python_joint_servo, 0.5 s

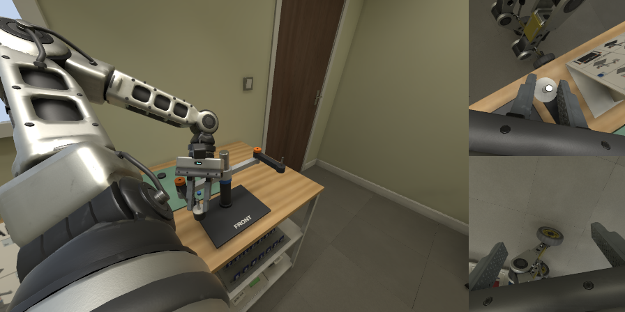R joints 91 134 -124 121 -110 62 -128, 100 -500 792, 0 0 -100, -87 -50 0, 110. L joints 24 125 -43 127 138 -79 51, 177 353 997, -36 -41 -84, -76 65 0, 28. Torso joints 402. Base. Head 55 30. Camera 92 74 1300, 50 71 -50, 82 -57 0
right.servo_j([1.588, 2.345, -2.171, 2.120, -1.920, 1.087, -2.228])
right.gripper.move(0.110)
left.servo_j([0.419, 2.183, -0.755, 2.223, 2.410, -1.386, 0.895])
left.gripper.move(0.028)
torso.move(0.402)
base.move(0.000, 0.000, 0.000)
head.move(0.960, 0.522)

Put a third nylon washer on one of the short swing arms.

right.servo_j([1.587, 2.345, -2.169, 2.121, -1.919, 1.088, -2.228])
left.servo_j([0.422, 2.184, -0.756, 2.221, 2.411, -1.386, 0.891])
left.gripper.move(0.048)
